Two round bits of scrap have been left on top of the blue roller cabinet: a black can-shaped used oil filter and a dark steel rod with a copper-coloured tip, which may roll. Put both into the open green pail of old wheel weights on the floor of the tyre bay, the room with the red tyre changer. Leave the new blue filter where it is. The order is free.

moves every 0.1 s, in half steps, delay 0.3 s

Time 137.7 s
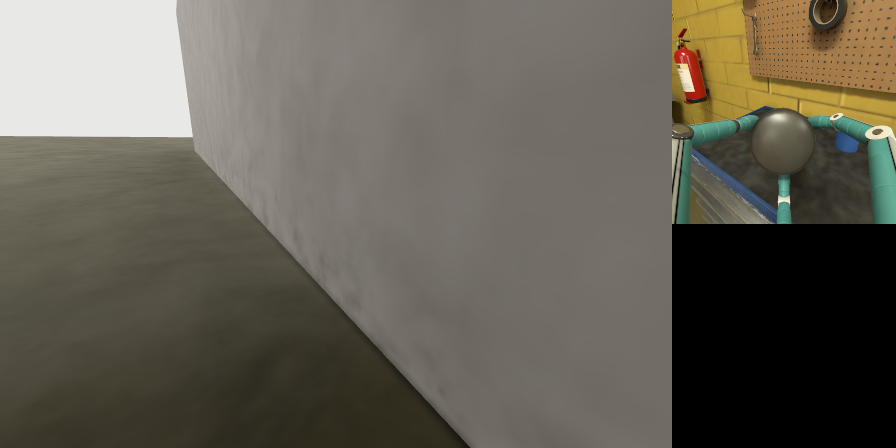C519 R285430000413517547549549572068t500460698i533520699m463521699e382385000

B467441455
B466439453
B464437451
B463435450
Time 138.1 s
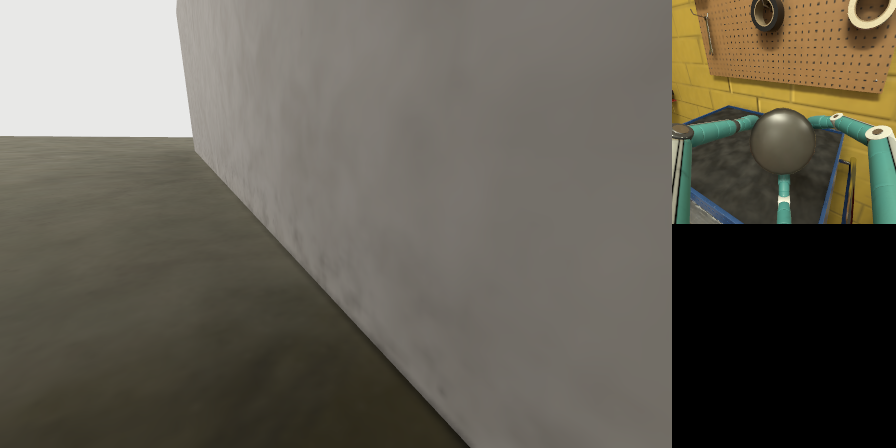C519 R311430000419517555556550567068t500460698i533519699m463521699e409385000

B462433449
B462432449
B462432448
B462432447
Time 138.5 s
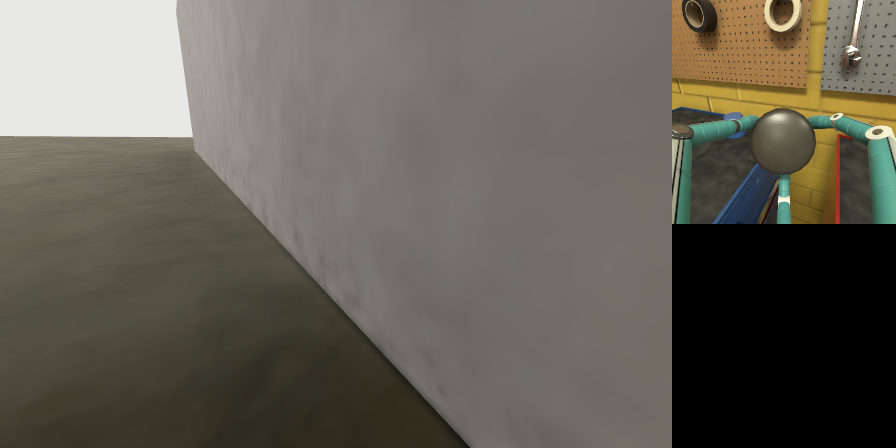C519 R355430000428517567565550557068t500460698i533519699m463521699e463385000

B461432447
B461432448
B462432449
B463433449
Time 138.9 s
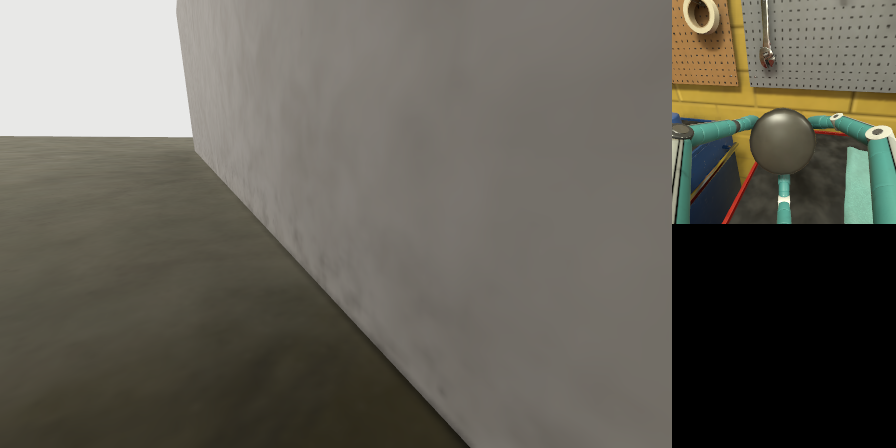C519 R402430000439517578573550546068t500460698i533519699m463521699e512385000

B463435450
Rt499530493i468476488m540473485 B464437451
B465438453
B466440454
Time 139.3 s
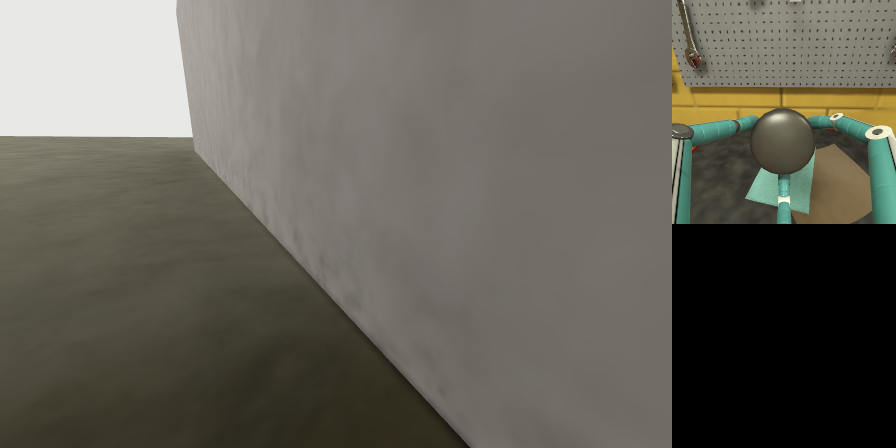C519 R451430000451517586579550535068t500460698i533519699m463521699e560385000

B468443456
B470446458
B472449461
B474452464
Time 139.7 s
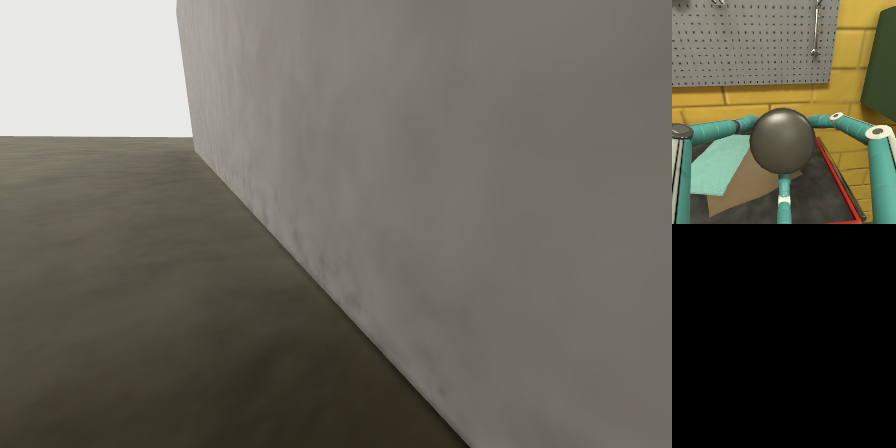C519 R498430000463517591583550524068t500459698i533519699m464521699e603385000

Rt499530494i468478489 B476455466
B478459469
B480463472
B482467475
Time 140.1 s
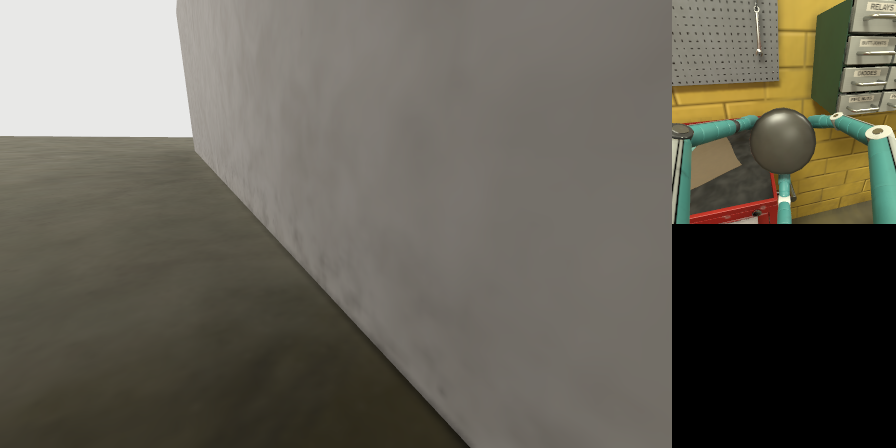C519 R537430000474517595586550515068t500459698i533519699m464521699e637385000

B484471478
B487476482
B490481485
B493485489
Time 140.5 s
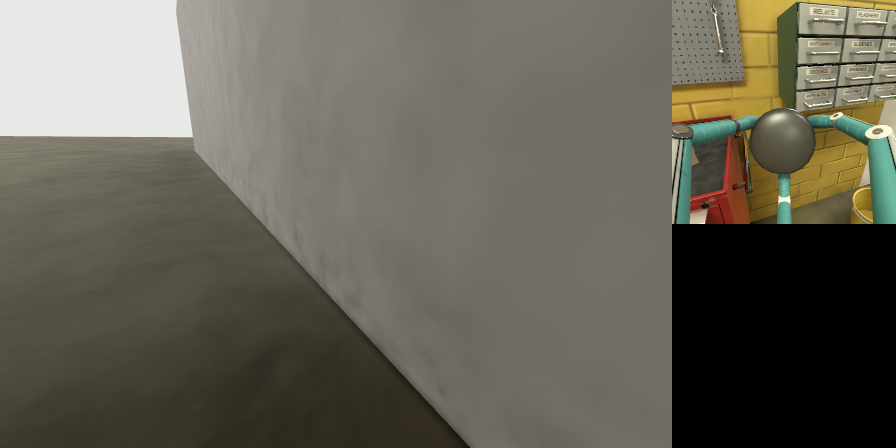C519 R565430000481517597586550508068t500459699i533519699m464521699e660385000

B495490492
hold
Rt499531493m539472485 B500498498
B504497498
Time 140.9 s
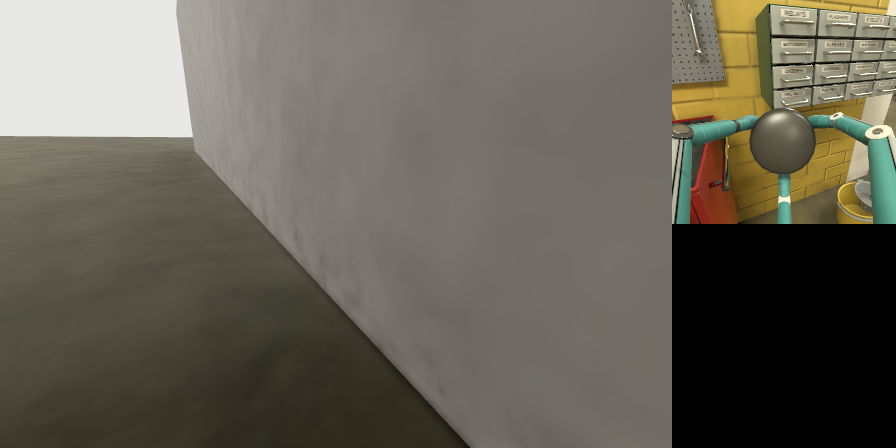C519 R578430000485517597587550504068t500459699i533519699m464521699e670385000

B508494496
B513491494
B517488492
B521485489
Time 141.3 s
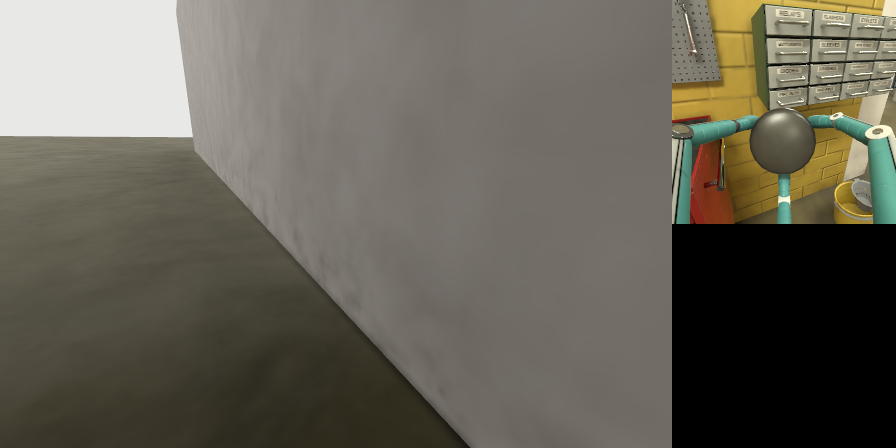C519 R580430000486517598587549504068t500459698i533519699m464521699e673385000

Rt499530494i469478490m539471485 B525483487
B529480485
B532478483
B535475481
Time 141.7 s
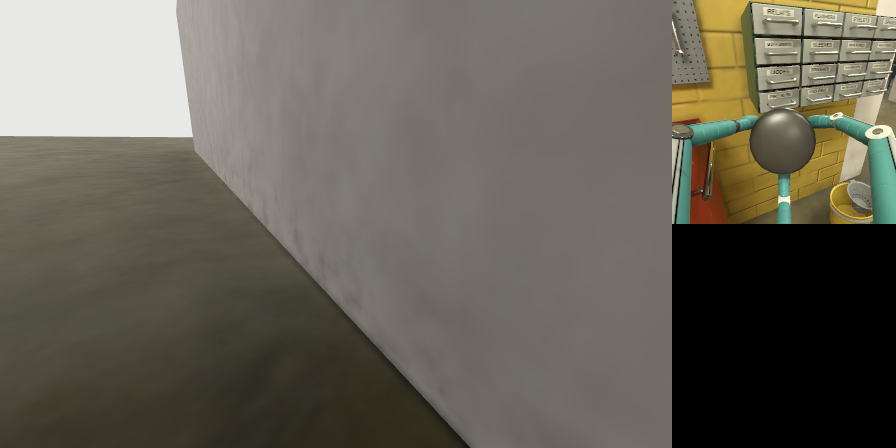C519 R587430000488517598587550502068t500459698i533519699m464521699e679385000

Rt499531493 B539472479
B543469477
B546467476
B548466475
